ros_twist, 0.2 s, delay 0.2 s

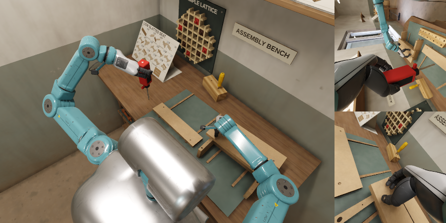R 552 66 136, 0 0 -100, 91 42 0, 28, tips 15 25 124, 24 68 125, 6 69 125. L 379 383 451, 79 5 -62, -7 100 0, 36, tips 16 -21 124, 24 -72 126, 6 -71 125. Base. Camera -25 -134 959, 47 44 -77, 69 -73 0

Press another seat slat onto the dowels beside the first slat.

right_twist: {linear: {x: 0.001, y: -0.001, z: -0.040}, angular: {x: 0.00, y: 0.00, z: 0.00}}
right_gripper: {position: 0.029}
right_thumb: {thumb_x: 0.000, thumb_y: 0.000, thumb_z: 0.000}
right_index: {index_x: 0.000, index_y: 0.000, index_z: 0.000}
right_middle: {middle_x: 0.000, middle_y: 0.000, middle_z: 0.000}
left_twist: {linear: {x: 0.000, y: 0.000, z: 0.000}, angular: {x: 0.00, y: 0.00, z: 0.00}}
left_gripper: {position: 0.020}
left_thumb: {thumb_x: 0.000, thumb_y: 0.000, thumb_z: 0.000}
left_index: {index_x: 0.000, index_y: 0.000, index_z: 0.000}
left_middle: {middle_x: 0.000, middle_y: 0.000, middle_z: 0.000}
cmd_vel: {linear: {x: 0.000, y: 0.000}, angular: {z: 0.00}}
